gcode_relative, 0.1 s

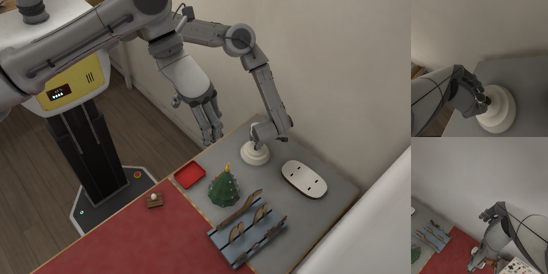R 611 105 650, 0 0 -100, 100 0 0, 104, tips 9 -10 133, 25 112 135, 7 113 135, -11 113 131. L 514 543 82, 1 0 -100, 71 -70 1, 27, tips 15 -29 134, 25 -72 135, 6 -72 135, -11 -73 132. Base. Camera 928 -168 1111, -45 43 -78, 67 74 2

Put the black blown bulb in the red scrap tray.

T2 G91 G1 X0.0 Y0.0 Z0.0 A0.1 B0.1 C-11.3 S25.9
